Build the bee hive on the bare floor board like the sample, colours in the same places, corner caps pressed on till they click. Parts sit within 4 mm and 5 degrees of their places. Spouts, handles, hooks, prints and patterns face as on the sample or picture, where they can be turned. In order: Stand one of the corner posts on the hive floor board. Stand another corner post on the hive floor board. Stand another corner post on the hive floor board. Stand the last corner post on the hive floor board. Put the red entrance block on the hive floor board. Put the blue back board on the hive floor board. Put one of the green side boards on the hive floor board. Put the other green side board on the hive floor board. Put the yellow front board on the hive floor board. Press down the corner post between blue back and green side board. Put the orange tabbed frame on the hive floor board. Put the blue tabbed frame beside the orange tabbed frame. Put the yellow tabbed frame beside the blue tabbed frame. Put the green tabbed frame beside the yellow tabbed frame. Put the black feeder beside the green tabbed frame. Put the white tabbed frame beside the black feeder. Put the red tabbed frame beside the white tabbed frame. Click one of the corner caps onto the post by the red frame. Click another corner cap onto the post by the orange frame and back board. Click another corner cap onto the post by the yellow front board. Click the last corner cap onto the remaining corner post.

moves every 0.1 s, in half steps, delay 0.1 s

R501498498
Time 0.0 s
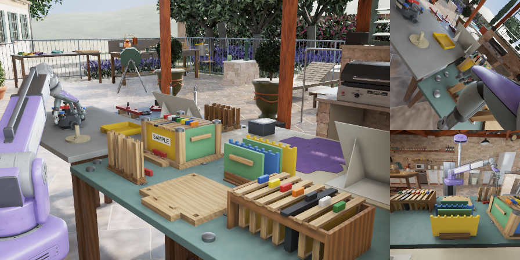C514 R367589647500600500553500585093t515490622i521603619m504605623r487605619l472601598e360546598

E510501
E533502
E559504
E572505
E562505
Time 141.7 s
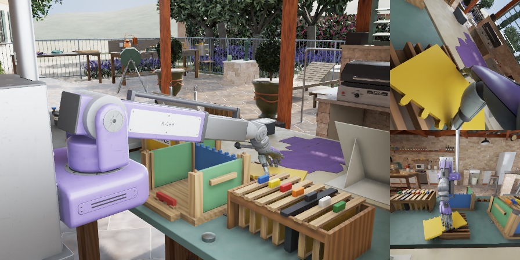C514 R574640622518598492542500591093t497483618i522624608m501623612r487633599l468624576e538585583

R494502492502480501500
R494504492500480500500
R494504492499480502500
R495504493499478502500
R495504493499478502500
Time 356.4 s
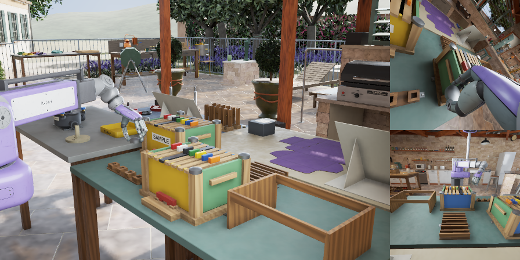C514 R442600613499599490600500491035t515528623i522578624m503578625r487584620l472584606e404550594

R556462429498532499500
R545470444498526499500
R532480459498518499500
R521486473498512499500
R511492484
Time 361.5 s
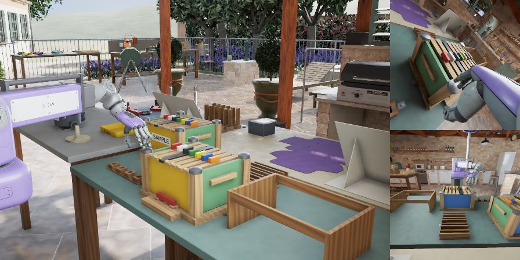C514 R447603600505600498594495467058t515512622i522592622m504580618r487584620l472584606e407554584

Ri500501500m499495502
Ri500502500m499495502
Rm499495502
Rm499495502
R496520502m500495502
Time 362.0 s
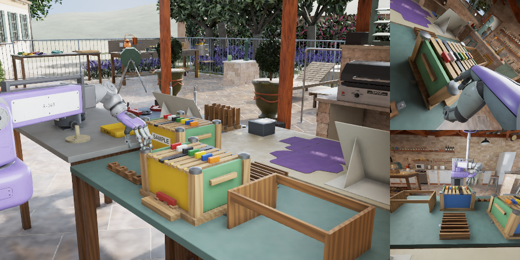C514 R447604599504600498594495467057t515512622i522594622m504575615r487584620l472584606e408554584

R497506500m501495502
R499480502m501496502
R499450502m501497502
R492420509m501502502
R482402518m500507503
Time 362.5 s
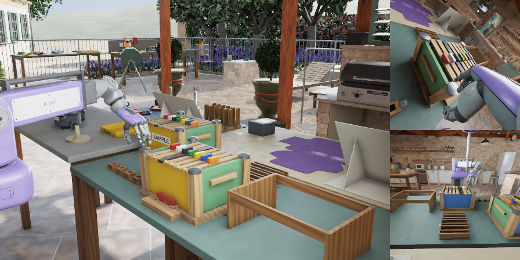C514 R446598600500600499594499466053t515513622i522594622m505566615r487584620l472584606e408550583

R461410543m499508503
R444432565m499507503
R435454576m499505502
R435464576m500504502
R445472564m500504502
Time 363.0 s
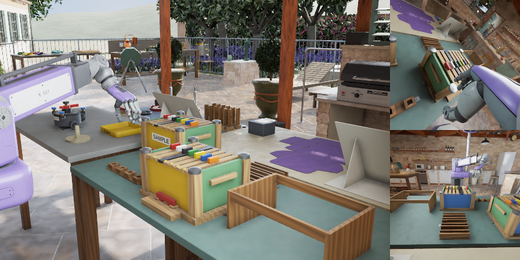C514 R435581614500600500594500466058t515513622i522594622m504576620r487584620l472584606e401535594

R454476553m500504502
R466484537m500504502
R476490525m500503501
R488494511
hold
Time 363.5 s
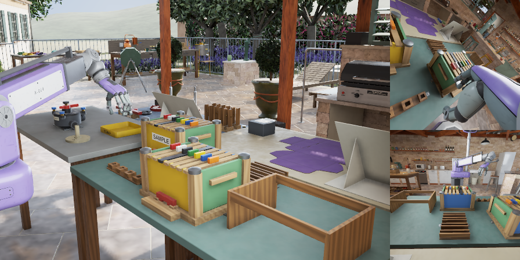C514 R426577624500600500594500466061t515512622i522594622m504582623r487584620l472584606e393530606

hold
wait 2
R503486497t500499500
R504472493500504500500t499500500i499496501
R510452479500510500500t500501500i499493501
R518442460500516500500t500501500i500490501
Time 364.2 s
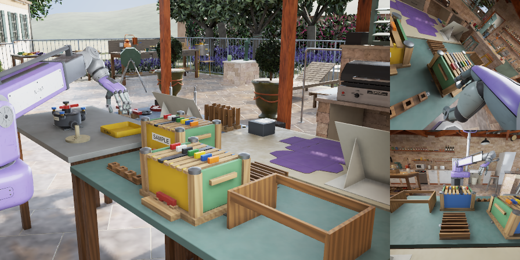C514 R426574624500600500594500466061t515512622i521593622m504582623r487584620l472584606e393528606

R535450432500520500500t500503500i500499500m500499500
R545466407500522500500t501512499i500497501m500497500
R550492395500522500500t500499500i500497500m500501500
R550516395500522500500t500503499i500494500m500499500
R542552415498522499500t501510498i500490500m500497500
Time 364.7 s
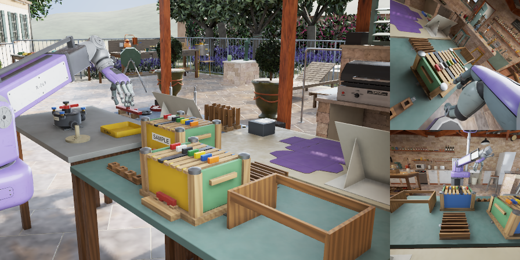C514 R434565608500600500587501451049t515519622i521585623m504581623r487584620l472584606e400521595

R531584439498524499500t500496500i500501500m500501500
R517606467498522499500i500502500
R507614485500520500500
R502610494500518500500
R500598497500516500500
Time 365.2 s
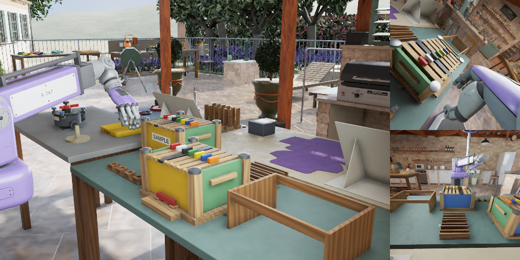C514 R440585595500600500577500436053t515514622i521582623m504582623r487584620l472584606e407538587

R500582497500514500500
R500566497500510500500
R501546498500508500500
R501528498
R501512498
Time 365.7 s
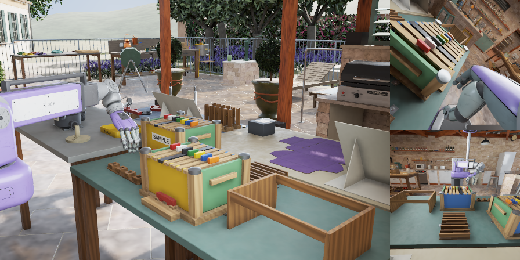C514 R440605595500600500570500428055t515513622i521583623m504582623r487584620l472584606e408554589

hold
hold
R500498497
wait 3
R505498504
R508498507
R511498509
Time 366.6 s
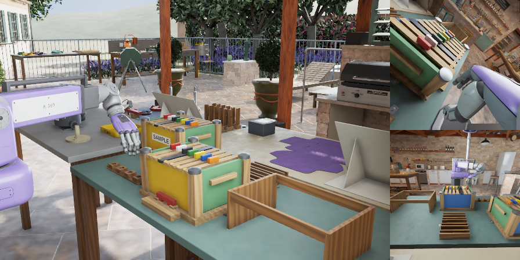C514 R440606595500600500569500428055t515513622i521583623m504582623r487584620l472584606e408555590

R510498506
R510498503
R509498502
R507500501
hold
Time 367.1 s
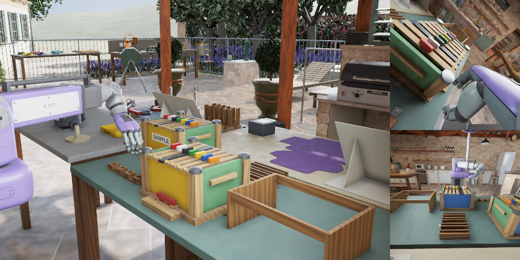C514 R443606597500600500569500428055t515513622i521582623m504582623r487584620l472584606e411555592

hold
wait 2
R494496492
R486492488
R479476490
R477456499
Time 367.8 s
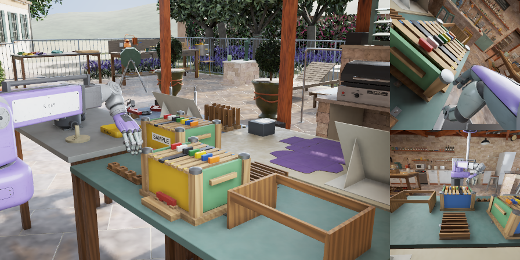C514 R442606597500600500569500428055t515513622i521582623m504582623r487584620l472584606e410555591

R471432512
R465418528
R457418544
R453426557
R455436559
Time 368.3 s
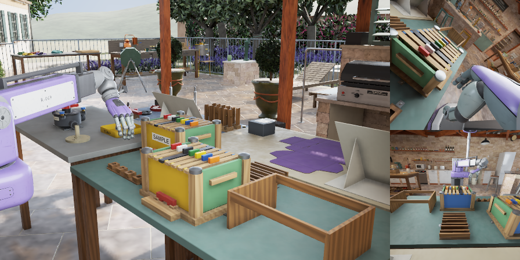C514 R434591601500600500569500428055t515513622i521582623m504582623r487584620l472584606e403542595

R460442556
R467452545
R474464536
R484476525
R490484515503498500500
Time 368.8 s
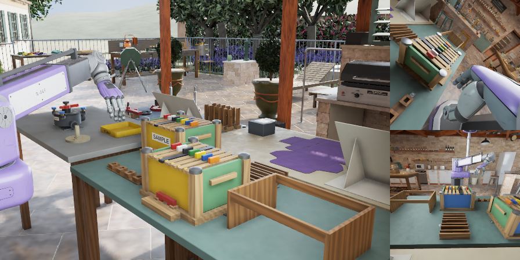C514 R425578614500600500569500428055t515513622i521582623m504582623r487584620l472584606e396531607

R496492507
hold
hold
hold
hold
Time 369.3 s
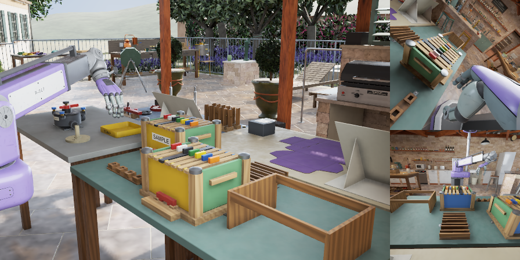C514 R424576617501600501570500428055t515513622i521582623m504582623r487584620l472584606e395530609

hold
hold
hold
hold
hold
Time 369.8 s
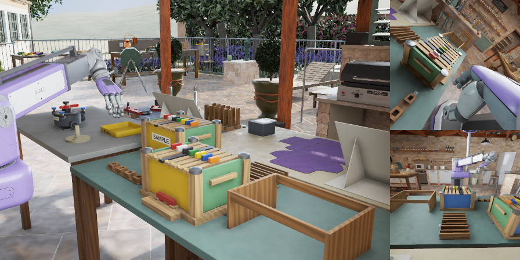C514 R424576617500600501570500428055t515513622i521582623m504582623r487584620l472584606e395530609

done
